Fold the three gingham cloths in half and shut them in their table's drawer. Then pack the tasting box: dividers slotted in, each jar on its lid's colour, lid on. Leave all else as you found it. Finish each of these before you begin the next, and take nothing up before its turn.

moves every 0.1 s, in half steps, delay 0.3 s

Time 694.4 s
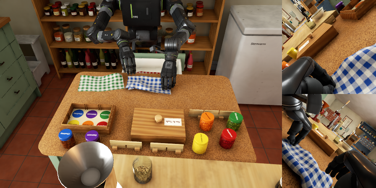C541 R480671486511588455521453414036t515521624i521572625m504572625r487573622l472576609e416662585 L522681464496598483524517595000t514453623i521448626m505451625r487453622l473451609e563649566

R493516470e521494492
R494522472
R496522481
R496520491
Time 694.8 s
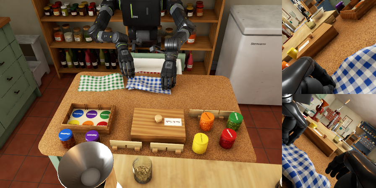C541 R479673479511588455521453414036t515521624i521572625m504572625r487573622l472576609e419659583 L522681464496598483524517595000t514453623i521448626m505451625r487453622l473451609e563649566

R499514497
R500506500
hold
hold
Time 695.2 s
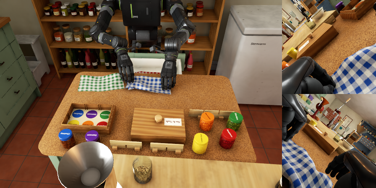C541 R478677475511588455521453414036t515521624i521572625m504572625r487573622l472576609e422659582 L522681464496598483524517595000t514453623i521448626m505451625r487453622l473451609e563649566

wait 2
R499502502
R499504502
R499506502
R499504502
hold
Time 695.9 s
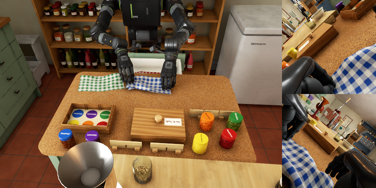C541 R478678475511588454521453414036t515521624i521572625m504572625r487573622l472576609e423660582 L522681464496598483524517595000t514453623i521448626m505451625r487453622l473451609e563649566

R499502502 L499500502
R498500499 L498500499
R499500494 L499500497
R498500492 L498500496
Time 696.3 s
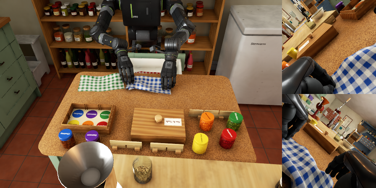C541 R478679475511588454521453414035t515522624i521572625m504572625r487573622l472576609e423660582 L522681464496598483524517595000t514453623i521448626m505450625r487453622l473451609e562649566

R498498492t500499501 L499500494
R497498493 L499498494
R497498493
R497498493 L499498497
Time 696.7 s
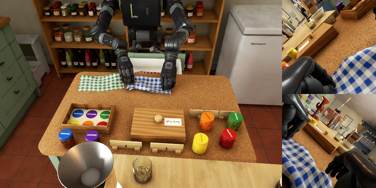C541 R478679474511588455521453414035t515522624i521572625m504572625r487573622l472576609e424659582 L522681463496598483525517595000t514453623i521448626m505451624r487453622l473451609e561648566

R497496493t499499500 L498498496
R498496492 L498498496
R498496492 L498498496
R498496492 L498498496
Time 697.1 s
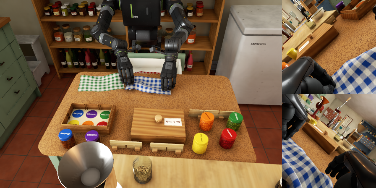C541 R478678473511588455521453414036t516522625i521572625m504572625r487573622l472576609e425658581 L522681462496599483525517595000t514453623i521448626m505451625r487453622l473451609e560647565

R497496493
hold
L501498503
L501498503
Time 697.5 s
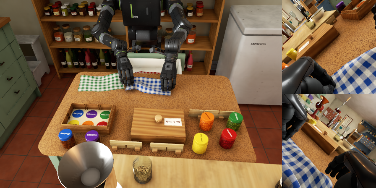C541 R478678471511588455521453414037t515521625i521572625m504572625r487573622l472576609e426657581 L522681461496599483524517595000t514453623i521448626m505451625r487453622l473451609e557646565

hold
hold
hold
hold
R500492504 L500490504499500502500
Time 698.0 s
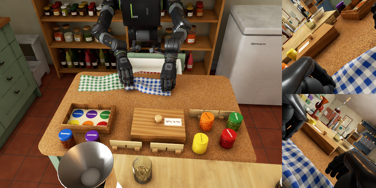C541 R477678470511588454521453414037t515521625i521572625m504572625r487573622l472576609e427657580 L522681460496598483524517595000t514453623i521448626m505451625r487453622l473451609e557646565

R500484504 L500482504496500502500
R500476504 L500474507493502503500
R500472504 L501468510490502501500t505475487i499518492
R500472507498502499500 L500466514489504503500t504483492i499512495m500503498r500497500l499497500
R501474513 L502466520486504503500t502496498i500504498m500499499r500495500l499495500
R503478518497500498500 L502470527485504505500t501511501i501494499m499490501r500489500l499487501
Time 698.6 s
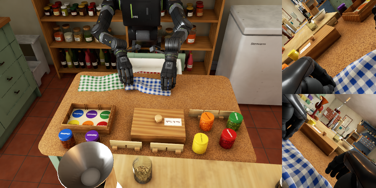C541 R477676470511588455521453414037t515521625i521572625m504572625r487573622l472576609e426656580 L522679460495598481524519595000t514453623i521448626m505450625r487453622l473451609e559646565

R504482524495500497500 L502474534482504506500t501507502i501498500m500497501r500495500l500495500
R504488528492500497500 L503478537481504507500t501511502i500493500m500493501r500492500l500493500
R504492528492500497500i500501500m500501500 L503486540481504507500t500505501i500498500m500498500r500497500l501498499
R503496530492500497500 L503494540479506508500t500509500i500493500m500492500r500492500l501493500
